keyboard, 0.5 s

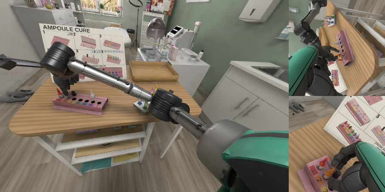R -304 300 343, -18 98 1, -48 -9 87, 24, tips 15 27 124, 24 66 125, 6 67 125, -10 40 65, -22 40 58. L -484 191 133, -11 78 62, -98 1 -18, 61, tips 15 5 124, 15 -99 126, 6 -44 74, -10 -40 66, -21 -39 60. Base. Head -30 28. Camera 1198, 8 65 76, 99 -12 0

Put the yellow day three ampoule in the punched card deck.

R> d93 r22 w25 i3 q4 l8 little 0 0 1
